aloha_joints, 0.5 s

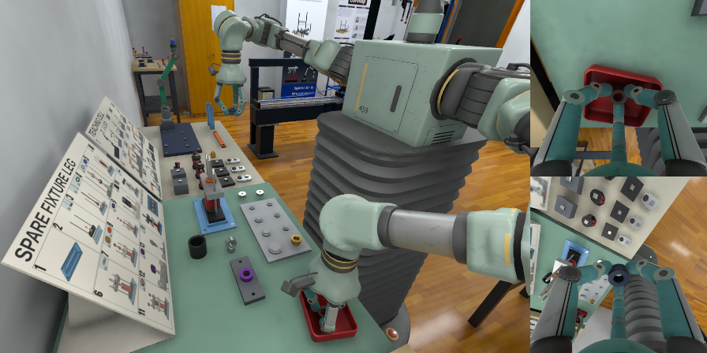R joints 120 64 -110 120 -111 109 20, 399 -325 255, 0 0 -100, -100 1 0, 24, tips 0 -20 146, 16 11 146, -18 11 146. L joints 90 53 -120 121 -129 75 -11, 389 270 19, 0 0 -100, 49 -87 0, 22, tips 0 18 146, 17 -9 146, -17 -10 146. Torso joints 359. Base. Camera 630 490 505, -35 -79 -51, -92 38 4
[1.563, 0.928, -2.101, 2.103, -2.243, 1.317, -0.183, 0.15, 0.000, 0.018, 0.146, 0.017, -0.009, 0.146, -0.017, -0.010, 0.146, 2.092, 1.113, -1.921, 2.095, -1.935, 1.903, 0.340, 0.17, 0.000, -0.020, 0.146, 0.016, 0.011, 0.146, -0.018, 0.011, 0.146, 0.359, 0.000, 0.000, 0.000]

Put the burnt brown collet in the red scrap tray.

[1.563, 0.928, -2.101, 2.104, -2.244, 1.317, -0.183, 0.20, 0.000, 0.021, 0.146, 0.019, -0.010, 0.147, -0.021, -0.011, 0.147, 2.092, 1.114, -1.921, 2.095, -1.935, 1.903, 0.340, 0.06, 0.000, -0.014, 0.143, 0.006, 0.008, 0.142, -0.007, 0.004, 0.141, 0.359, 0.000, 0.000, 0.000]
